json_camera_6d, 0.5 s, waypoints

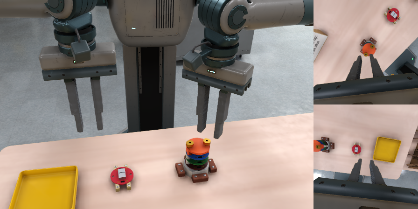R -139 39 627, 0 84 55, -99 10 -14, 29. L 118 53 672, 0 83 55, -83 -31 47, 29. Camera 532, 0 -84 -55
{"right": {"position": [-0.139, 0.039, 0.627], "rotation": [0.169, 0.541, -0.824, -0.986, 0.097, -0.139], "gripper": 0.029}, "left": {"position": [0.118, 0.053, 0.672], "rotation": [-0.564, 0.457, -0.688, -0.826, -0.307, 0.473], "gripper": 0.029}}

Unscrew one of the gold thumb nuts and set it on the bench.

{"right": {"position": [-0.139, 0.039, 0.627], "rotation": [0.169, 0.542, -0.823, -0.986, 0.097, -0.139], "gripper": 0.029}, "left": {"position": [0.113, 0.078, 0.683], "rotation": [-0.564, 0.456, -0.689, -0.826, -0.307, 0.473], "gripper": 0.029}}
